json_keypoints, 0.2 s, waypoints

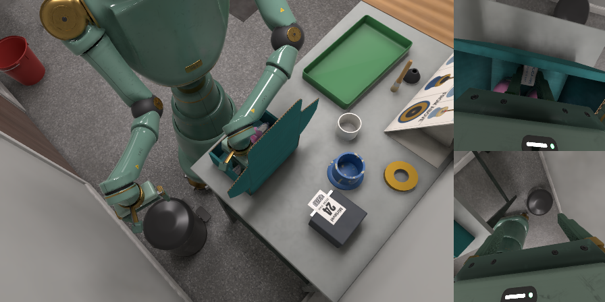R 447 -336 116, 0 0 -100, 0 -100 0, 110. L 453 -35 31, 9 -15 -98, -97 -25 -5, 27. Base. Camera 821 -149 1053, -39 10 -91, 50 86 -13
{"right": {"points": [446.8, -336.5, 235.8, 446.7, -271.4, 115.8, 446.7, -401.4, 115.8]}, "left": {"points": [442.0, -16.5, 149.2, 430.3, -40.8, 29.9, 476.1, -28.9, 32.4]}, "base": [0.0, 0.0, 0.000]}

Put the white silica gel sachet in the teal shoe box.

{"right": {"points": [446.6, -336.4, 235.8, 446.5, -271.3, 115.8, 446.6, -401.3, 115.8]}, "left": {"points": [442.3, -16.1, 140.4, 435.6, -39.6, 21.4, 472.0, -30.2, 23.5]}, "base": [0.0, -0.1, 0.000]}
